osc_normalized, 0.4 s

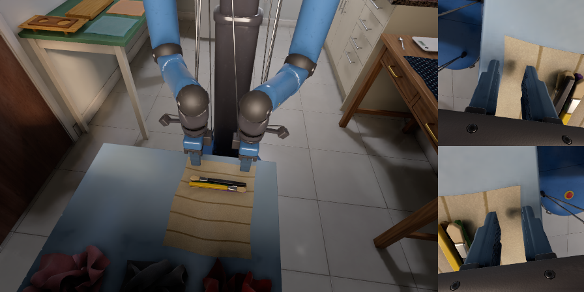R 357 -76 146, 0 0 -100, -100 0 0, 28. L 359 74 146, 0 0 -100, 100 0 0, 28. Base. Camera 794 29 727, -65 -6 -76, -12 99 3

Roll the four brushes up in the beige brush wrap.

[-0.009, 0.006, -0.060, 0.000, 0.000, 0.000, 0.41, 0.001, -0.001, -0.055, 0.000, 0.000, 0.000, 0.40, 0.000, 0.000, 0.000]
